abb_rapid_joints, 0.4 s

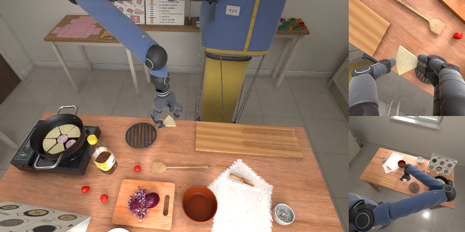R joints 108 56 -125 124 -63 -2 -151, 610 -308 180, 3 9 -100, 59 -81 -5, 53, tips 0 -39 176, 15 36 178, -15 36 178. Torso joints 907. Base. Camera 1222 -150 970, -63 -13 -77, -17 98 -3
MoveAbsJ [108.2,55.6,-124.6,124.5,-63.0,-2.3,-150.6], vmax, fine, tool0;
g_MoveTo 53.2;
Set_thumb [0.0,-39.3,176.4];
Set_index [15.2,36.4,177.9];
Set_middle [-15.2,36.5,177.6];
Set_torso [907.1];
Set_base [0.0,0.0,0.0];

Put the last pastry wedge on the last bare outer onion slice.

MoveAbsJ [111.1,64.1,-125.1,118.2,-66.0,2.0,-151.7], vmax, fine, tool0;
g_MoveTo 38.5;
Set_thumb [0.0,-35.9,175.8];
Set_index [15.2,34.0,177.7];
Set_middle [-15.2,35.2,177.9];
Set_torso [905.9];
